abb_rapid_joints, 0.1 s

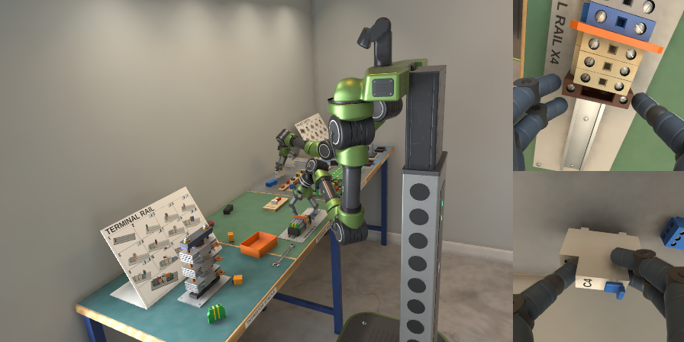R joints 21 47 52 -34 -66 -105, 764 -534 83, 34 -4 -94, -8 99 -7, 34, tips 0 -26 146, 12 19 145, -12 30 147. L joints -47 -1 123 -33 -97 -135, 381 -13 47, -1 2 -100, 99 17 -1, 61, tips 0 39 145, 12 -42 147, -12 -36 146. Torso joints 577. Base. Camera -293 1404 779, 51 -80 -31, -86 -51 -10
T_ROB_R: MoveAbsJ [21.3,47.2,52.3,-34.0,-65.7,-104.5], vmax, fine, tool0;
T_ROB_R: g_MoveTo 33.5;
T_ROB_R: Set_thumb [0.0,-26.2,145.5];
T_ROB_R: Set_index [11.5,19.2,145.2];
T_ROB_R: Set_middle [-11.5,29.8,146.8];
T_ROB_L: MoveAbsJ [-47.1,-1.3,123.3,-33.0,-97.0,-135.1], vmax, fine, tool0;
T_ROB_L: g_MoveTo 60.7;
T_ROB_L: Set_thumb [0.0,39.2,144.8];
T_ROB_L: Set_index [11.5,-41.5,146.6];
T_ROB_L: Set_middle [-11.5,-35.6,146.3];
Set_torso [577.0];
Set_base [0.0,0.0,0.0];

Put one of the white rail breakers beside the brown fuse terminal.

T_ROB_R: MoveAbsJ [21.3,47.2,52.4,-34.0,-65.7,-104.6], vmax, fine, tool0;
T_ROB_R: g_MoveTo 18.2;
T_ROB_R: Set_thumb [0.0,-17.5,143.5];
T_ROB_R: Set_index [11.5,18.7,144.4];
T_ROB_R: Set_middle [-11.5,17.8,143.8];
T_ROB_L: g_MoveTo 64.6;
T_ROB_L: Set_thumb [0.0,41.2,145.8];
T_ROB_L: Set_index [11.5,-41.0,146.6];
T_ROB_L: Set_middle [-11.5,-40.2,146.3];
